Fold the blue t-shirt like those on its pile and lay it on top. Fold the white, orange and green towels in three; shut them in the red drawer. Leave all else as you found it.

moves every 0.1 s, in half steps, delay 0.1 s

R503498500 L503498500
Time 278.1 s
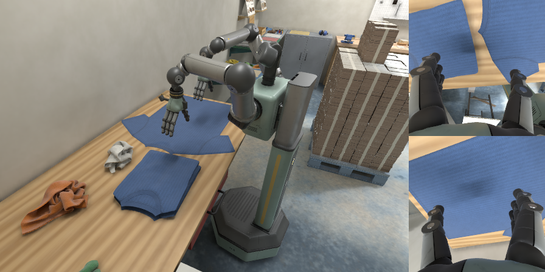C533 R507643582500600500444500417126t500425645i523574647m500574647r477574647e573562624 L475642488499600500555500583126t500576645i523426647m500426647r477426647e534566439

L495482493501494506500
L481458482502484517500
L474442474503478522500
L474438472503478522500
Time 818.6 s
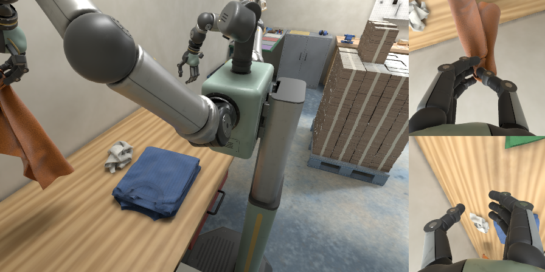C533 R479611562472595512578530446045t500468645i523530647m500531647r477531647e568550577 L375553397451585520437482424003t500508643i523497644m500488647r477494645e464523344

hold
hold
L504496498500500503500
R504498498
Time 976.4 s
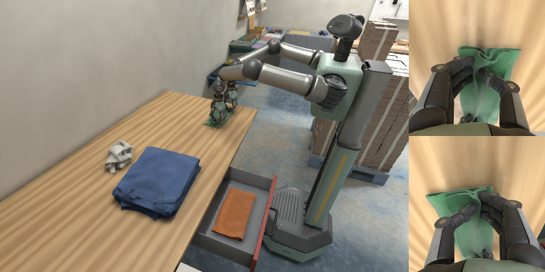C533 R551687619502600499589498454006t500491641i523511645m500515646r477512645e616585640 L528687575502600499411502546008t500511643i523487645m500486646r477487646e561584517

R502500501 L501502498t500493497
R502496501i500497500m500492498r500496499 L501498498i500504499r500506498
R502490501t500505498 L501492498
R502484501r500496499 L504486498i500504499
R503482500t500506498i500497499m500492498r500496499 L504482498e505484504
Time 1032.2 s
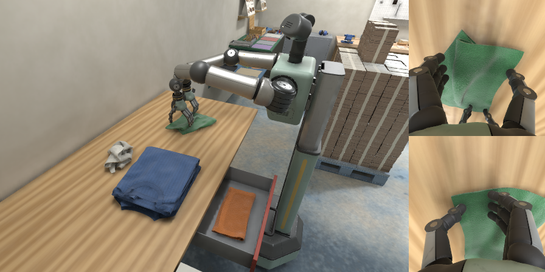C533 R483687609514599494591485462041t500470645i523528646m500529647r477528646e547594606 L471681562509600497406510531116t500568645i523434647m500434647r477435647e502584504

L496498502i500505500m500505500r500505500
L494498501t500498500i500505500m500505500r500504500
L496498499498502499500t500496500i500505500m500505500r500505500
L496498499t500497500i500505500m500505500r500504500
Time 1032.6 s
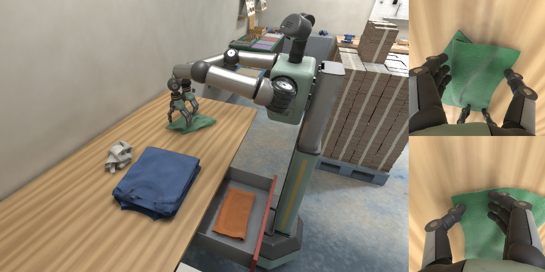C533 R483687609514599494591485462041t500470645i523528646m500529647r477528646e547594606 L469680562511599497406511532105t500563645i523441647m500441647r477442647e503585507

L496498502t500495500i500505500m500505500r500505500
L494500501500502500500i500505500m500505500r500504500
L494500501t500495499i500505500m500505500r500505500
L496498502498502499500i500505500m500504500r500504500
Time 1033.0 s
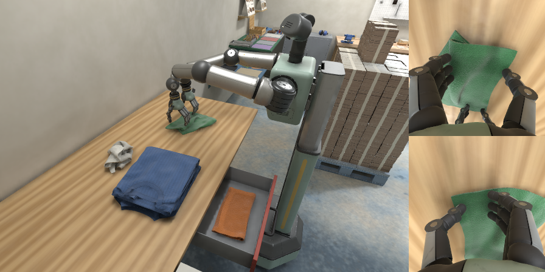C533 R483687609514599494591485462041t500470645i523528646m500529647r477528646e547594606 L467680563512599496406512533094t500559645i523446647m500447647r477447646e504585509

L497498500t500495500i500505500m500505500r500505500
Rt500499501 L496498502501502498500i500504500m500504500r500504500
L496498502t500494500i500505500m500505500r500505500
L497500500t500496500i500504500m500504500r500504500
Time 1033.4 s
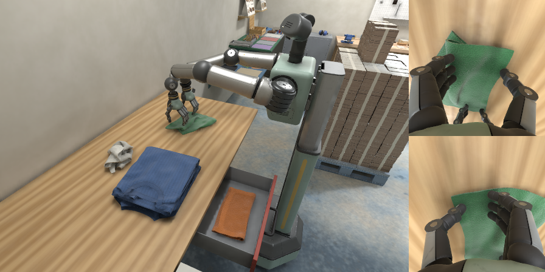C533 R483687609514599494591485462041t500470645i523528646m500529647r477528646e547594606 L466680563513599496407513535085t500554645i523452647m500452646r477452646e505586512

L497502498500500503500t500494500i500505500m500505500r500505500
L498504499i500504500m500504500r500504500
L498504499502502504500t500494500i500505500m500505500r500505500
L499504502t500496500i500504500m500504500r500504500
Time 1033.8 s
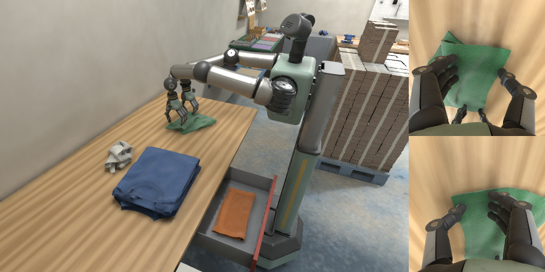C533 R483687609514599494591485462041t500470645i523528646m500529647r477528646e547594606 L464681564512599496407512535075t500549645i523457647m500457646r477457646e505587513

Rt500498500 L497502500500500503500t500495500i500505500m500505500r500505500
L499502502500502503500i500504500m500504500r500504500
L498502499502502504500t500494500i500505500m500505500r500505500
L498504499502500504500i500504500m500504500r500504500
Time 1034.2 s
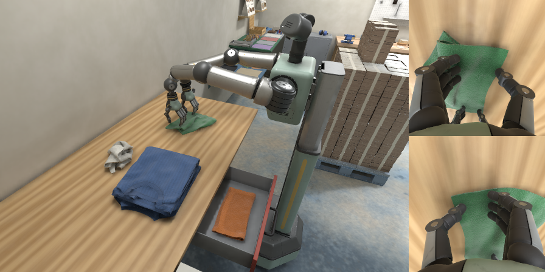C533 R483687609514599494591485462041t500470645i523528646m500529647r477528646e547594606 L463682564509599497407510536065t500544645i523462647m500462646r477462646e505587513

L497502500502500504500t500494500i500505500m500505500r500505500
L499502502t500495500i500504500m500504500r500504500
L500502500500502503500t500495500i500505500m500505500r500505500
Rt500499500 L500504500502502504500t500495500i500504500m500504500r500504500
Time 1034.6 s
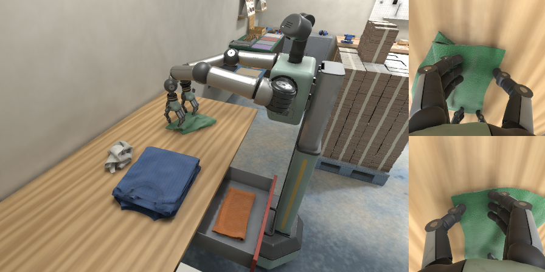C533 R483687609514599494591485462041t500470645i523528646m500529647r477528646e547594606 L462683564507600498407507537055t500539645i523467647m500467647r477467647e504588512

L497504500t500495500i500505500m500505500r500505500
L497504500500500503500t500495500i500505500m500505500r500504500
Rm500499500 L500504500500500503500t500495500
R507504501502500504500t500501500r500499500 L501508498t500495500i500502500m500502500r500502500
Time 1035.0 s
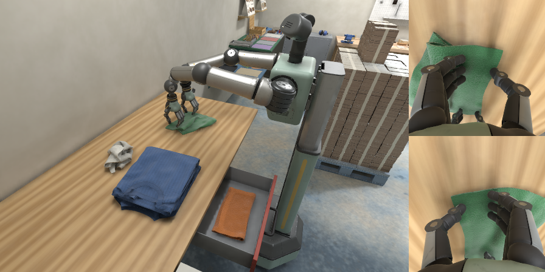C533 R483687609514599494591485462041t500470645i523528646m500529647r477528646e547594606 L461684565505600498408505538045t500534645i523472647m500472647r477472647e504588511

R506504499504500508500t500500501r500501500 L501510498t500497499i500502500m500501500r500502500
R506504499503500510500t500504500i500498500m500498500r500498500 L503512500t500499500i500501500r500501500
R504506498503500510500t500501500 L503512500t500499500i500499500m500499500r500499500
R503506500504500508500t500503500m500498500 L504512498t500498500i500499500m500499500r500499500
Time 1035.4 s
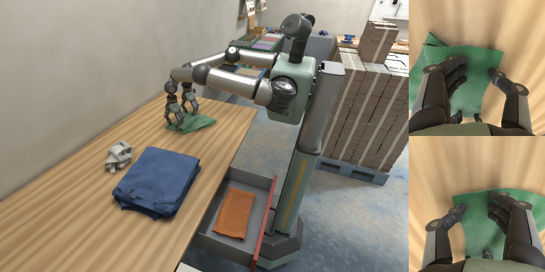C533 R483688609509600496592490462039t500472645i523528646m500528647r477528646e549592613 L461687565504600498407504538039t500530645i523474647m500474647r477474646e504590512

R504506498504500508500t500499500m500499500 L504512498m500500501
R504504498 Lm500500501
hold
hold
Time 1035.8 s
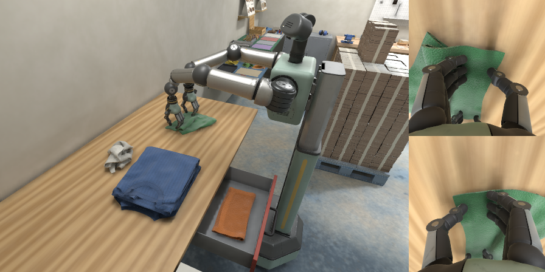C533 R483688609503600499592497462036t500473645i523526646m500526647r477526646e551590618 L461688565504600498407504538037t500529645i523474646m500474647r477474646e504590512

R504502498t500499501m500499500 L504506498m500501500r500501500
R507502498t500501500i500499500r500499500 L507504498502502501500t500495500i500503501m500504500r500504500
R508504496t500506498i500497499m500496499r500497499 L508504496i500504501m500504500r500505500
R508504496t500512497i500494499m500494499r500494499 L508504496t500495500m500505500
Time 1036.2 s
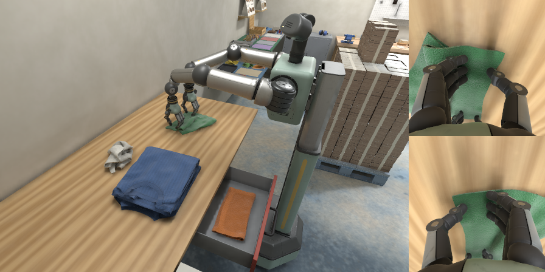C533 R483688608503600499592497462035t500473645i523526646m500525647r477525646e551590619 L461688565504600498408504538034t500527645i523475646m500475647r477476646e504590512

R510502497t500513497i500494499m500494499r500494499 L508504496t500495500i500504500m500504500r500504500
R510502497i500495499m500495499 L508504496t500496499i500501500m500502500r500502500
R507502498t500508498i500495499m500495499r500495499 Lt500491497i500504499m500504499r500504499
R507500498i500495499m500495499r500495499 L507504498t500487496i500506499m500506499r500506499
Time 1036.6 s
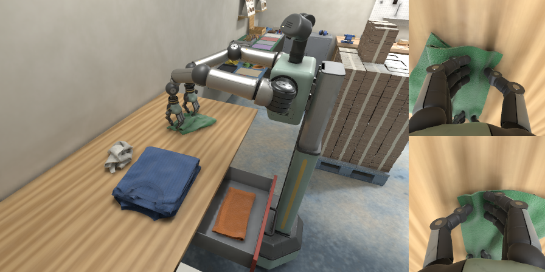C533 R485689608503600499592496462017t500484642i523520645m500519645r477520645e552590620 L462688564504600498408504538024t500522645i523480646m500480646r477480646e503590510

R508500496t500505500i500495500m500495500 L508504496i500505499
R508500496t500503500m500496500r500496500 L508504496i500505500m500505499r500505499
R507500498t500503500i500497500m500496500r500497500 L508504496t500494499i500504500m500505499r500504499
R507500498t500504499i500496499m500496499r500497500 Li500504500m500505499r500504499
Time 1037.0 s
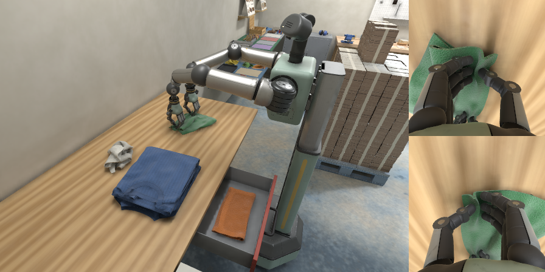C533 R486689607503600499592496462008t500489641i523515645m500515645r477515644e552590621 L463688564504600498408504538009t500511641i523485645m500485645r477485645e503589509

R507500498r500497500 L505502497t500496499i500503500
R507500498t500504499i500497500m500496499r500497500 L508502496t500496499i500503500m500504500r500503500
Rt500504499 Li500503500m500504500
Ri500498500 Lt500496499r500502500
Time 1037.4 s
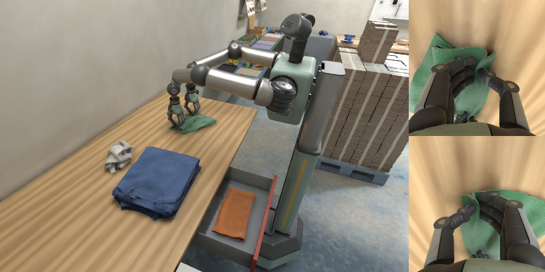C533 R486689607503600499592496462006t500490641i523512644m500513645r477511644e553589622 L464688563504600499408504538004t500509641i523489644m500488645r477490644e502589507

Rt500505499i500498500m500495499r500498500 Lt500495499i500502500m500504499r500502500
Ri500498500 Lt500495498i500502500m500505499r500502500
Ri500498500 Li500502500r500502500
Rt500506498i500497500m500494499r500498500 Lt500494498i500502500
Li500502500r500502500
Lm500506498
Rt500506498i500498499m500493498r500498500 Lt500494498i500502500
Ri500498499 Li500502500m500507498
hold
Rt500507498m500492498r500498500 Lt500494497i500502500r500501499
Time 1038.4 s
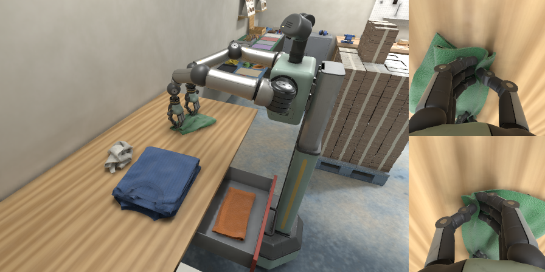C533 R487689607503600499592496462004t500491642i523507644m500513646r477508645e553589622 L464688563504600499408504538002t500508642i523493644m500488646r477494645e502589507

Rt500507497 Lt500493497
Ri500499500
R506498499502500501500t500507497i500498500 L504500498502500501500r500501500
R506480499505500509500r500498499 L505482497504500508500
R504462498508500516500t500507497m500492498 L509464495508500516500
R505448497508500519500 L512450494508500519500i500501500m500508498
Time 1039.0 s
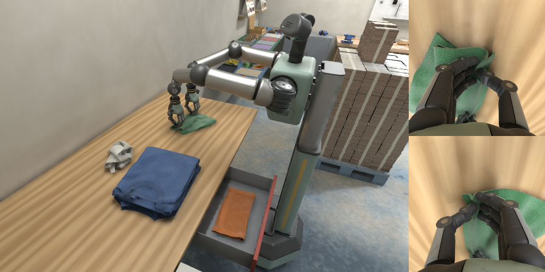C533 R487687607501600500592499462002t500493642i523506644m500512646r477507645e554588624 L464686563501600500408501538002t500507642i523494644m500488646r477495644e501587504

R508446496506500518500t500507497i500499500 L512448494508500519500
R507448498506500518500m500492497r500499500 L511450496508500516500i500501500r500501500
R506454499508500516500 L512454494507500513500t500493497
R507454498506500515500m500491497 L513456493506500515500
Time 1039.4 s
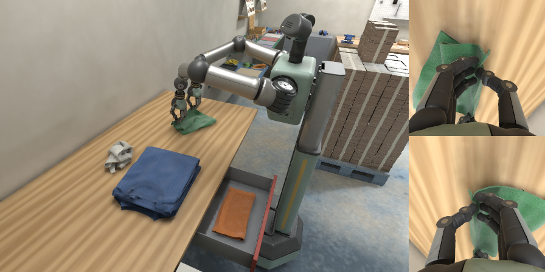C533 R487676607487599506591514462002t500493643i523505644m500512647r477506644e561580632 L466676563487599506409486538001t500507642i523495644m500488647r477495644e500579493

R507456498504500514500i500499500r500499500 L513458493506500515500i500501500
R505472497504500508500 L511472496m500509497r500501500
Rt500508497
hold
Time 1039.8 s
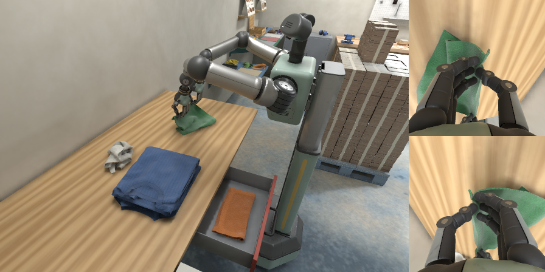C533 R488668606477597510589525463002t500493643i523505644m500512647r477505644e565575636 L468668562478597510410476537001t500507642i523495644m500488647r477496644e500574487

Lt500493497
Ri500499500r500499500
Rt500508496m500490497
Li500501500r500501500
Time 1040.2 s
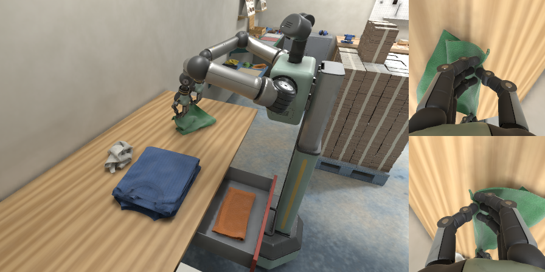C533 R488668606478597510590524463001t500493643i523504644m500512647r477505644e565575635 L468668562478597510410476537001t500507643i523495644m500488647r477496644e500574487

Rr500499500
R500498500
Ri500499500 Lt500492497
Rt500509496
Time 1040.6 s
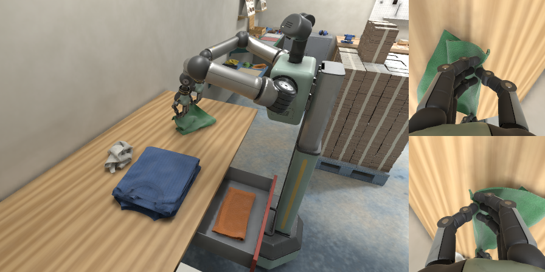C533 R488668606478597510590524463001t500493643i523504644m500512647r477504644e565575635 L468668562478597510410476537001t500507643i523496644m500488647r477497644e500574487

Lm500510497
R508484496r500499500 L507486498500500503500i500501500r500501500
R515456494502500504500m500489497 L513458493502500504500
R522434492502500507500 L522434489503500505500t500492496m500511497e511462480
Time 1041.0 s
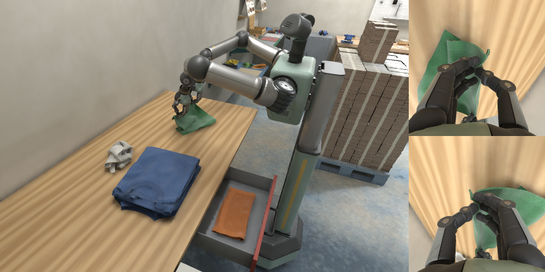C533 R488666606478597510590524463001t500493643i523503645m500512647r477504644e565574635 L469666561477597510411475537001t500506643i523496644m500488647r477497644e500574486

R526426490502500507500 L526426487503498505500r500501500
R524428489502500504500i500499499r500499499e523442493 L527428488501500506500i500501500
R523430490502500504500t500510495e524438489 L526430487501500506500t500491496m500511496r500501500e520452485
R523430490502500504500e527446491 L526432487502500504500e525444484
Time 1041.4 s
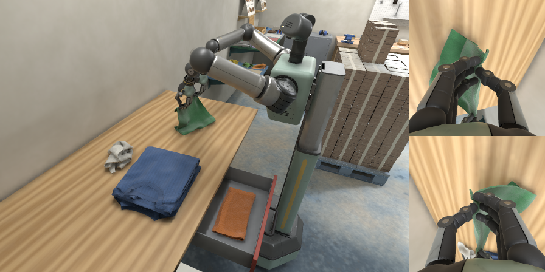C533 R493650604473596512588529463001t500493644i523503644m500512648r477503644e571564637 L474650559473596512412471537000t500506643i523497645m500488648r477498644e503565481

R527432488502500504500e532444489 L526432487502500504500e527448483
R530432488502500504500e532448489 L527432488502500504500i500501500m500512496r500501500e531444487
R530432488502500504500e529458492 L528432487502500504500e532448485
R530430488502500504500e534452486 L530430488502500504500e528458484
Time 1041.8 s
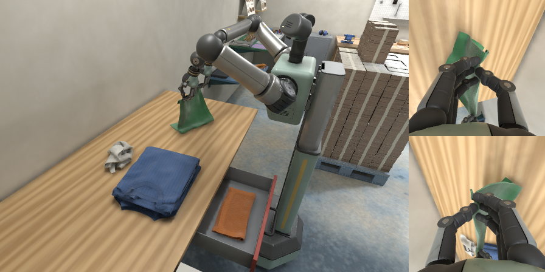C533 R499635602470594513587533464001t500493644i523502644m500512648r477503644e578551635 L479635556470594513413467536000t500506643i523498645m500488648r477498645e509552476

R530432488502500504500e537450483 L531432487502500504500i500501499r500501499e527464483
R530434485502500504500e536460487 L530434485502500504500e538454484
R531434487502500504500e538458484 L530434485502500504500t500491496e541454484
R533432488502500504500e543454481 L531432487501500506500e535462485
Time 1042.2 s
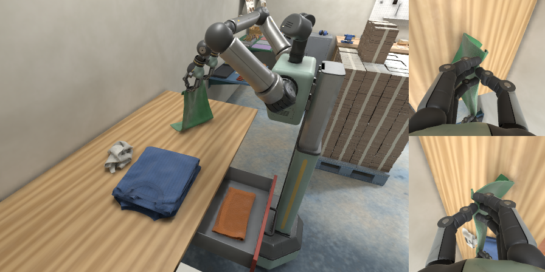C533 R505621599467593514586536465001t500493644i523502644m500512648r477503644e587541633 L485621554467593515414463535000t500506643i523499644m500488648r477499644e517542471

R533432488502500504500e541462484 L533434488e540462486
R531436487502500504500e536472487 L532436485500500503500e548458485
R531434487502500504500 L531434487502500504500e545464482
R532434485502500504500 L531434487502500504500
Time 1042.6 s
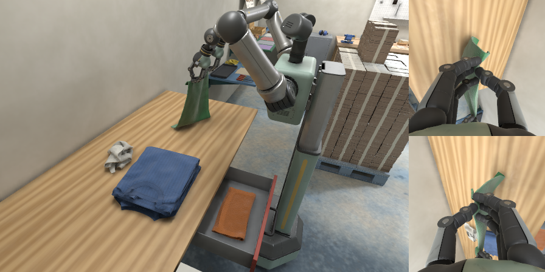C533 R512606596464592516585540465001t500493644i523502644m500512648r477503644e597532630 L492606551464592516415460535000t500505643i523499644m500488648r477499644e527533467

R532436485502500504500 L532436485502500504500
R532434485502500504500e548466475 L532434485502498504500
R535436485502500504500e552464470 L535434485502498504500
R531446487e536478480 L530446488500500503500
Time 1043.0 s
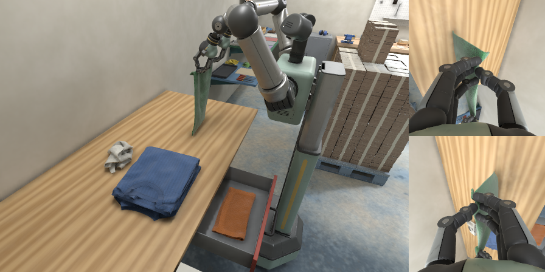C533 R518592593461590517584543466001t500493644i523502644m500512648r477503644e606526626 L499592548461590517416457534000t500505643i523499644m500488648r477499644e535527462

R516474492502500501500 L515472494r500501500
hold
R498502503 L496502502500500500500
Lm500513495
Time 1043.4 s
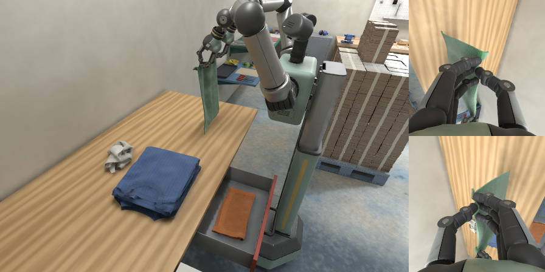C533 R521587592460590518583544466001t500493644i523502644m500512648r477503644e611523623 L502587547460590517417456534000t500505643i523499644m500488648r477499644e539525461

hold
hold
hold
hold
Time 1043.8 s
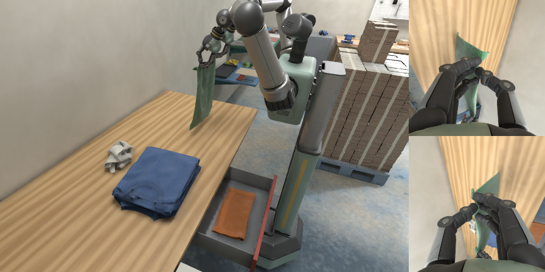C533 R521587592460590518583544466001t500493644i523502644m500512648r477503644e611523623 L502587547460590518417456534000t500505643i523499644m500488648r477500644e539525460

hold
hold
hold
hold
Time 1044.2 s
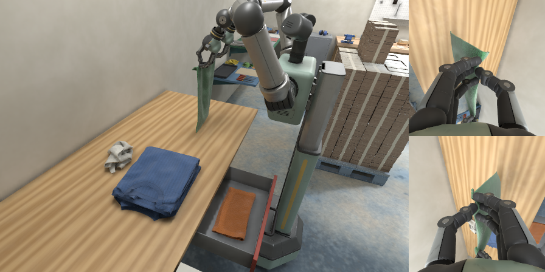C533 R521587592460590518583544466001t500493644i523502644m500512648r477503644e611523624 L501587547460590518417456534000t500505643i523499644m500488648r477500644e539525460

hold
hold
hold
hold
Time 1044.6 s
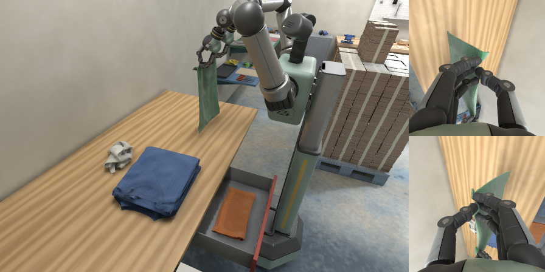C533 R521587592460590518583544466001t500493644i523502644m500512648r477503644e611523623 L502587547460590518417456534000t500505643i523499644m500488648r477500644e539525460

hold
hold
hold
hold
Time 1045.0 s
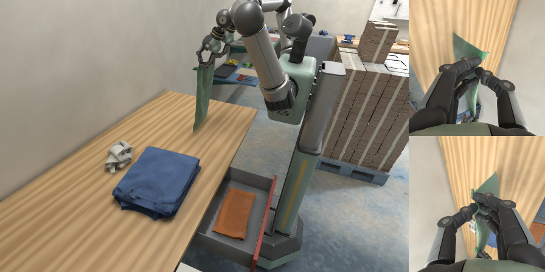C533 R521587592460590518583544466001t500493644i523502644m500512648r477503644e611523624 L502587547460590518417456534000t500505643i523499644m500488648r477500644e539525460

hold
hold
hold
hold
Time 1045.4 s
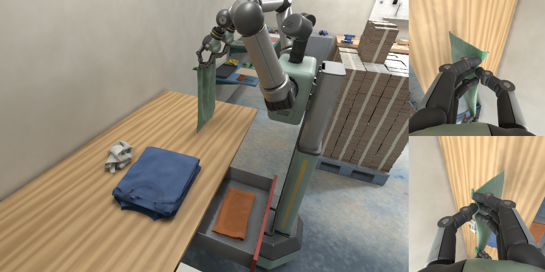C533 R521587592460590518583544466001t500493644i523502644m500512648r477503644e611523624 L502587547460590518417456534000t500505643i523499644m500488648r477500644e539525460

hold
hold
hold
hold
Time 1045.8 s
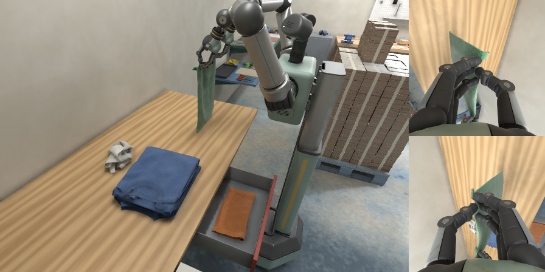C533 R521587592460590518583544466001t500493644i523502644m500512648r477503644e611523624 L502587547460590518417456534000t500505643i523499644m500488648r477500644e539525460

hold
hold
hold
hold
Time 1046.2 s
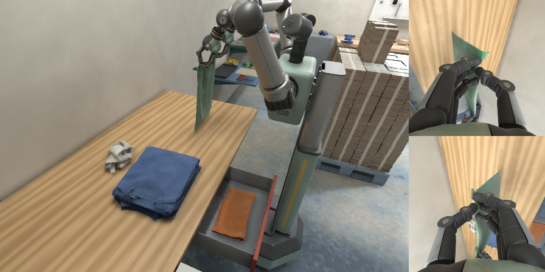C533 R521587592460590518583544466001t500493644i523502644m500512648r477503644e611523624 L502587547460590518417456534000t500505643i523499644m500488648r477500644e539525460

hold
hold
hold
hold
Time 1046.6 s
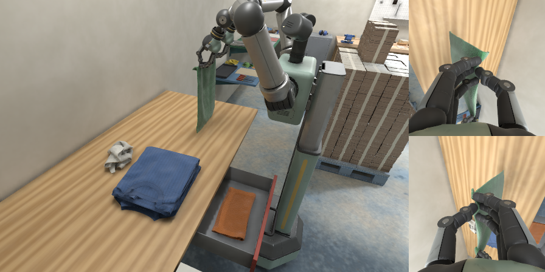C533 R521587592460590518583544466001t500493644i523502644m500512648r477503644e611523624 L502587547460590518417456534000t500505643i523499644m500488648r477500644e539525460

hold
hold
hold
hold
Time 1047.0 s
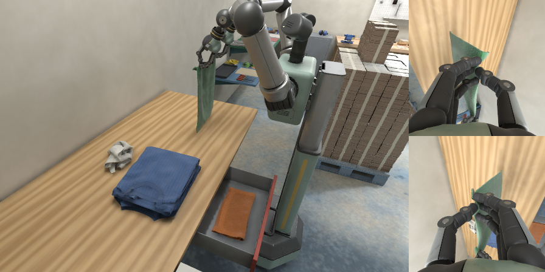C533 R521587592460590518583544466001t500493644i523502644m500512648r477503644e611523623 L502587547460590518417456534000t500505643i523499644m500488648r477500644e539525460

hold
hold
R520498491498500496500 L523498490498500496500
R542498482496500492500 L542498482496500492500
